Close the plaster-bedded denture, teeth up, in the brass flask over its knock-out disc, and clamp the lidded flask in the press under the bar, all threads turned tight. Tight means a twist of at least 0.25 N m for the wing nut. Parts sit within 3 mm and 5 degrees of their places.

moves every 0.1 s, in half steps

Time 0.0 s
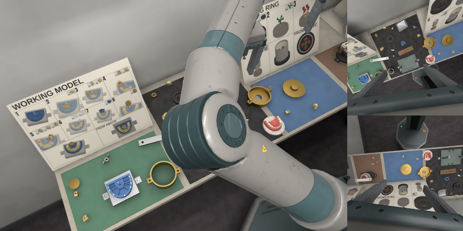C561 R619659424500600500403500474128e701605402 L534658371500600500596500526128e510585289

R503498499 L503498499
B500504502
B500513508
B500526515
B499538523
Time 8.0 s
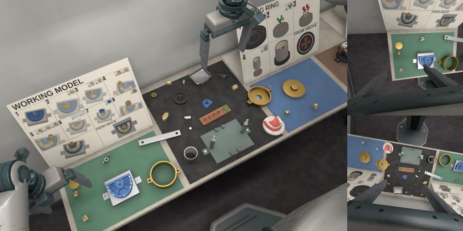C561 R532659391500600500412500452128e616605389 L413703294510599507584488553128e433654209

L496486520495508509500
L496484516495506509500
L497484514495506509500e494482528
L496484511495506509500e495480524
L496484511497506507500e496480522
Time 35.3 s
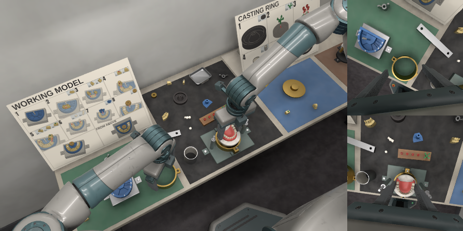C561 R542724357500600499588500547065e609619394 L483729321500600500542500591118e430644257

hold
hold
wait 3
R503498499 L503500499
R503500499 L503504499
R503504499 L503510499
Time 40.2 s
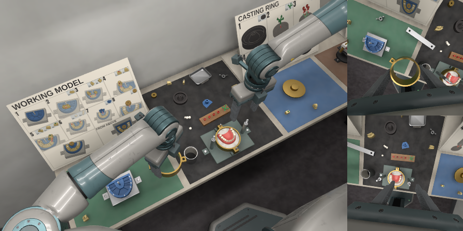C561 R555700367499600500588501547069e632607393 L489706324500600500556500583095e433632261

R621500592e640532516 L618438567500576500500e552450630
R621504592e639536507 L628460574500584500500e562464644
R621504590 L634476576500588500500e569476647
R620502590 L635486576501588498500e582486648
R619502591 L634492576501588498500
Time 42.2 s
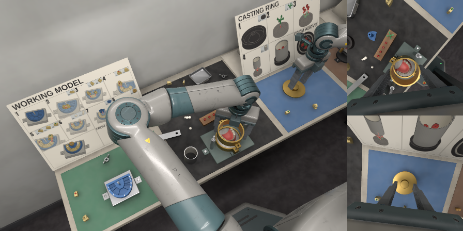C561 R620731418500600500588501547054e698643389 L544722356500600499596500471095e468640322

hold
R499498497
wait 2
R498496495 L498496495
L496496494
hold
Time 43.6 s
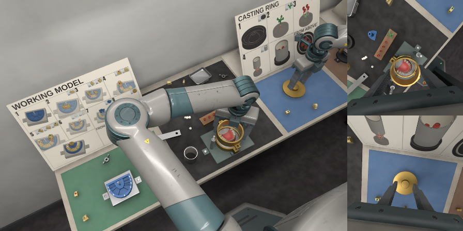C561 R620732417500600500588501547054e698643389 L543722356500600499596500471095e467640322

R501512498
R501510498 L499502497
R499510497 L499502497
R500510496 L500504496
R499512497 L501504498
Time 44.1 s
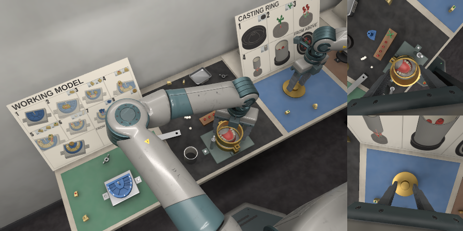C561 R620735417500600500588501547054e697644389 L543724356500600499596500471095e467641322

R499510497 L501504498
R499504497501502498460 L501506498
R500500496501502498460 L500508496
R500496496501500498466 L500510496
L499510497
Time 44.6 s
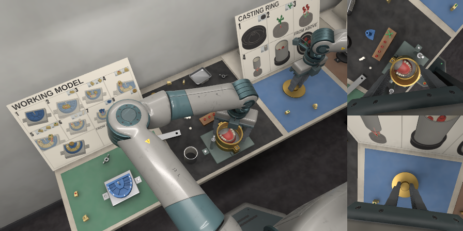C561 R620736418500600500588500547031e697645390 L543726356500600499596500471095e467642322

L499510497
L499506497
hold
hold
R500484496500500500500 L500502496500500500516
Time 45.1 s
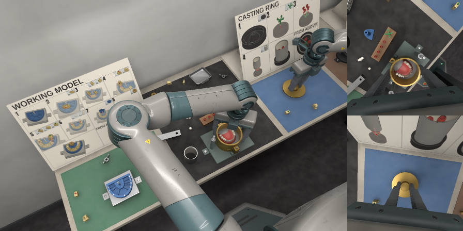C561 R620736417500600500588500547031e697645390 L543728356500600499596500471095e467644323

R500468496 L500500496
R498438499 L500488496
R496412499e503470493 L499470497
R494384493e502458490 L499444497
R486374486e495448492 L499422497
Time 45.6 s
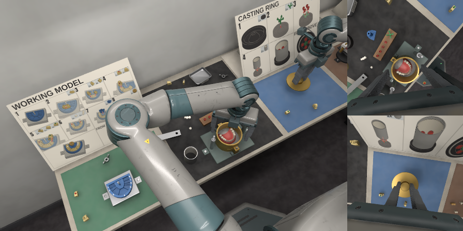C561 R620721417500600500588500547031e698640388 L543722356500600499596500471111e467641322

R468376472 L495400496
R447390456 L486392497500504500500
R423410438 L465404497500516500500
R406428422 L438426499500526500460
R392450413e410444527 L404456499500540500460e443494441
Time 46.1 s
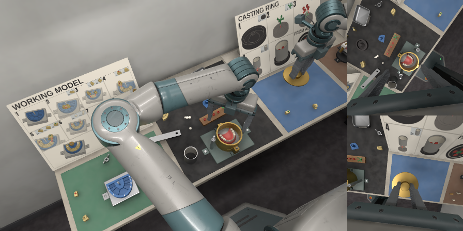C561 R605701406500600500588500547031e690628390 L536702356500600499592500461094e463630315

R386466406e399444527 L380478500500550500460
R383480403e387448527 L363494500500558500462
R383486403e377454523 L356502502502562501500
R383490403e368458519 L355508503502564501500
R383492403e362460513 L356516502502564501500
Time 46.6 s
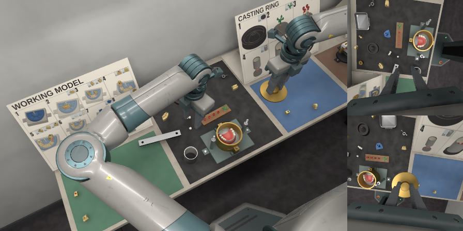C561 R579697385501600500588499547031e665617395 L505701358501600500565499424041e447635298

R384492401e354464505 L366528502501558503500
R383492403e355466497 L380540498501552503500
R385492404e354472490 L401554500501544503500
R389496410e358478483 L420566501501536503500
R405506420e374488481 L442580501499526502500
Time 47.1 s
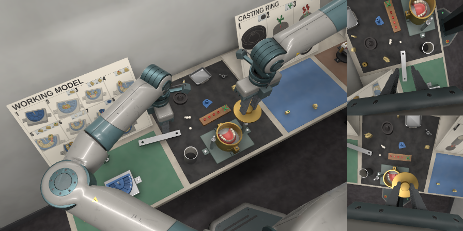C561 R554697365501600500588499547031e633609394 L481713358500600500535500406041e439645285

R422520435e394502485 L460590499501518503500
R444540452e417518491 L478592500502510501500
R461556468e434530500 L494588500
R479568481e452540507 L500570500
R493572491e467546513 L503550499
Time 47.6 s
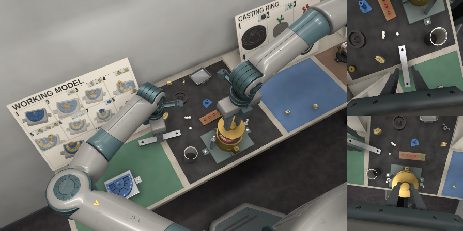C561 R543709356501600500588499547031e614612392 L477732358500600500529500404041e437656283

R501562498e479538511 L503524499
R503544499
R503520499 L503498499
R503506497
hold
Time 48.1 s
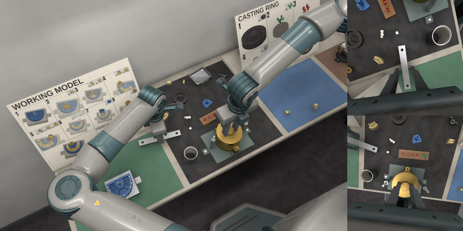C561 R543717356500600500588500547031e611617394 L477734358500600500529500404041e437657283

hold
hold
hold
hold
R506494500 L506496500
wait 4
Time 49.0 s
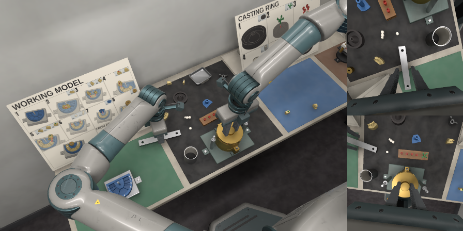C561 R543717356500600500588500547031e611617394 L477734358500600500529500404041e437657284

L503498499
R503496499 L503502499
R503498499 L503506499
R504500500 L503510499
R504500500 L501512498
R503500499 L501512498
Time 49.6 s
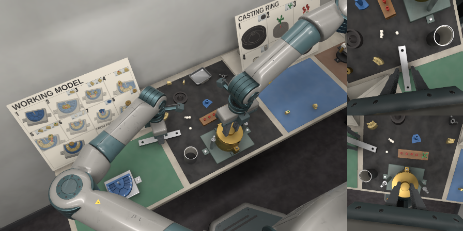C561 R543718356500600500588500547031e611618394 L477736359500600500529500404041e437658284

R503500499 L503512499
R503500499 L503512499
R503502499 L503512499499502502500
R503504499 L503508499
R503506499
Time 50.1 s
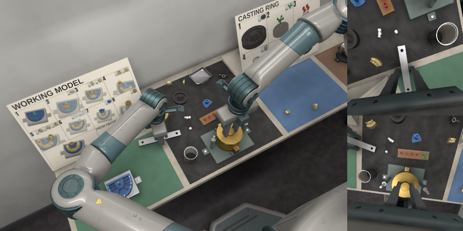C561 R543720356500600500588500547031e611619395 L477739358500600500528500404041e437660284

L503498499500500500500
hold
R503498499 L503498499500500500460
hold
L503498499
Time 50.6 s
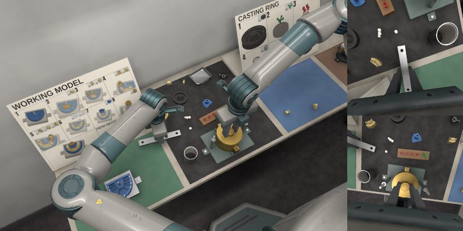C561 R543720356500600500588500547031e611619395 L477739358500600500528500404023e437660284

hold
hold
hold
R503494499
hold
hold
hold
R503498499500500500517
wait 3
R503498499
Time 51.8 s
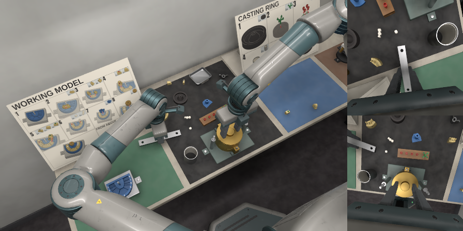C561 R543720356500600500588500547048e611619395 L477739358500600500528500404023e437660284

R503488499
R503472499
R503444499
R503422503500498500500
R503412520501490498500
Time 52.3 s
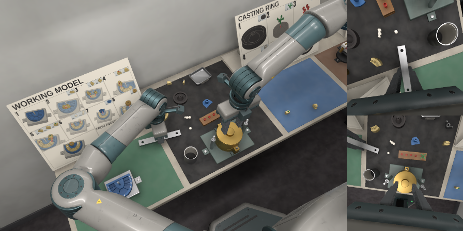C561 R543710357500600500588500547048e613615394 L477739358500600500528500404023e437660284

R505420543501480496500 L503494499
R505442575500466494500 L503482499
R505464603500454489490 L503464499
R506486627499442487500e516534519 L502434501
R508496640499436487500 L504408500
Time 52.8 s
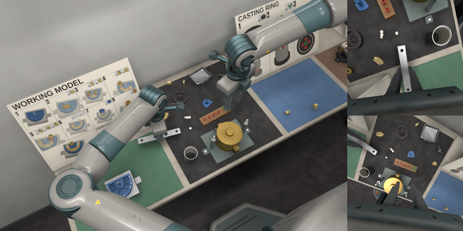C561 R544700377507600500568495573038e620615395 L477733358500600500528500404023e437658284

R508502645499434487500 L511384500500498500500
R507504647497434486500 L525374497e509436510
R507506647495434485500 L548378497500496500500e515436521
R507512647495434485500 L576392497500494500500e523440535
R508522640495436485500 L607414496500492500500e532450551
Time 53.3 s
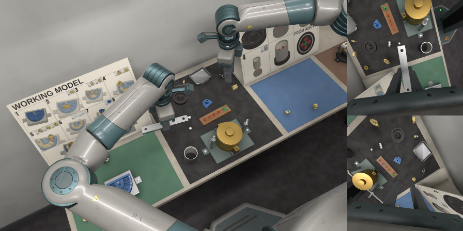C561 R545702410517598501523495597038e618625399 L486707358500600500531500405023e439645286

R507534630494440487500 L631434495500488500500e541456565
R506548612494450487500 L646456495500488500500e551462578
R505558592495458490500 L653472493498488499500e561466586
R503574570498468493500 L655482494498488499500e568472591
R503584553500476496500 L653490493498486499500e574476591
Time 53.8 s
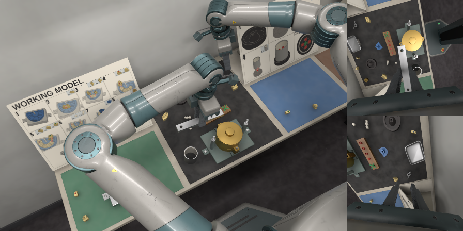C561 R546714432525597503489500599038e609636400 L518700357499600500540500408023e451635303

R501592530501484496500 L640496492501488498500e573482582
R501588515 L623504494501490498500e569490572
R500570504 L598520495501492498500e558506561
R498546499 L575534495501494498500e547518550
R499524497 L546540497e526524532
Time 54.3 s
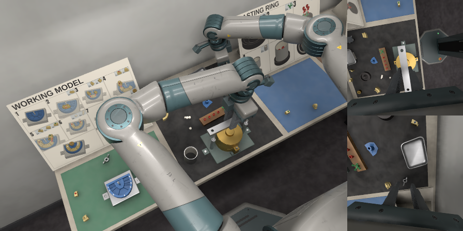C561 R546731435526596504484500599038e606647400 L542704356499600500546500411023e466633319

R499508497 L523536496500498500500
L508520497
hold
hold
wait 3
L499498497
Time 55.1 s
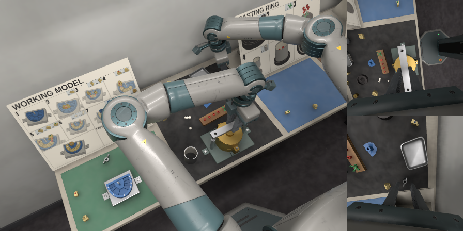C561 R546731435526597505484499599038e606647400 L544708356499600500547500412023e467636321

R500498496 L497498497
hold
hold
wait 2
R501500498
R501504498 L501500498
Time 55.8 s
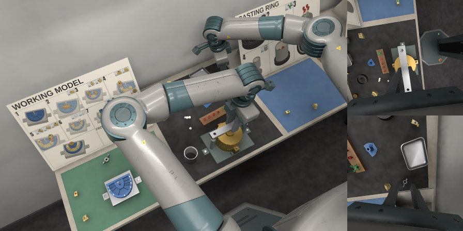C561 R546731435526597505484499599038e606647400 L543708356499600500547500412023e467636321

R501510496 L501502496
R501512496 L501504496501500498500
R501512496 L501502496
R501510496 L501502498
R501512496 L501500498
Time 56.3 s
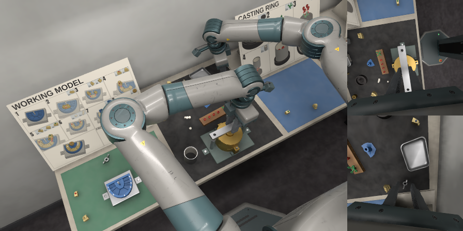C561 R546734435526596505484499599038e605649400 L543710356500600500547500412023e466637321

R501512496499500502500 L501502498
R501512498 L501502498
R501510498 L501504498
R501510498 L501504498
R501508496 L501506498
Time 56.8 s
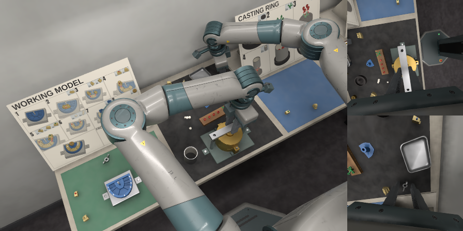C561 R546737435525597504484500599038e606651401 L543711356500600500547500412023e466638321

L501506496
R501502498500498500462 L501508496
L501508496
R501498498 L501510498
L501510498
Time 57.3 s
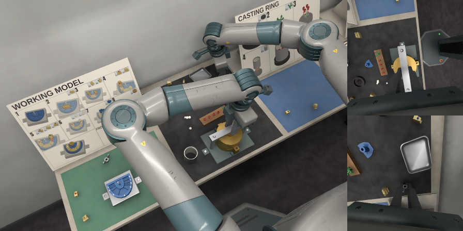C561 R546738435525597504483500599016e606651401 L543714356500600500547500412023e466640321

L501510498
L501508498
L501508498
L501508498
L501506498
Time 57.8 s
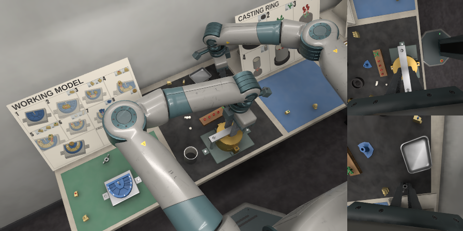C561 R546738435525597504483500599016e606651401 L543717356500600500547500412023e466642322

hold
hold
hold
L501496498
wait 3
L501498498500500500516
hold
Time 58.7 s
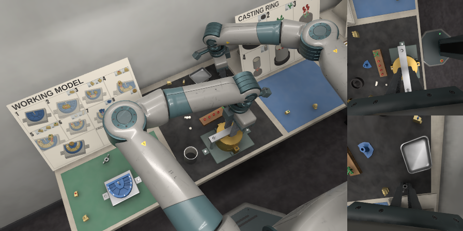C561 R546738435525597504483500599016e606651401 L543717356500600500547500412025e466642322

hold
hold
hold
R501488496 L501490498
R501474496 L501476496
R501448498 L495450496502498501500
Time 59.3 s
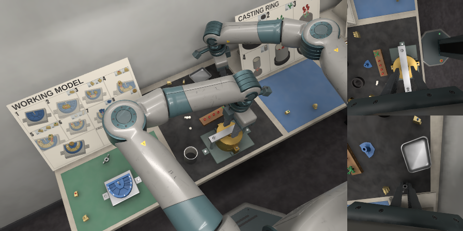C561 R546736435525597504483500599016e606650401 L543715356500600500547500412039e466641321

R501426498 L490426494
R502402494 L465420491500494500500
R504388484 L437428486500490500500
R506384468 L400452480500482500500
R510390446 L373476474500478500500e420498407
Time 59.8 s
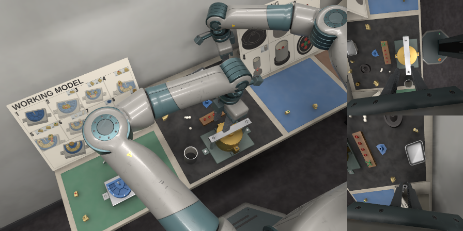C561 R546714432525597505483499599016e609639400 L530700354500600500554500416039e459633312

R515408418 L356494472500476500500e415510394
R520424394 L349500469500474500500
R525446375 L349502469499474502500
R527462365e530458495 L351502470499474502500
R529476359496500499500e522464493 L350502472499474502500
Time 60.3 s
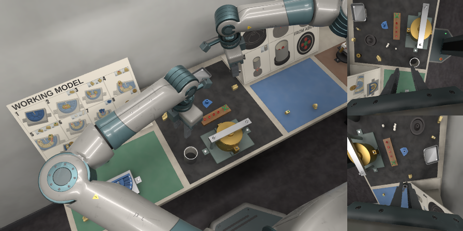C561 R551700407525597506483498599016e618626399 L497701348501600500569500428039e441637287

R531486355e514470492 L350502472499474502500
R529492355e507476492 L350502472499474502500
R528494356 L350502472499474502500
R527498369 L350502472499474502500
R525506385 L350504472501474503500e483516429
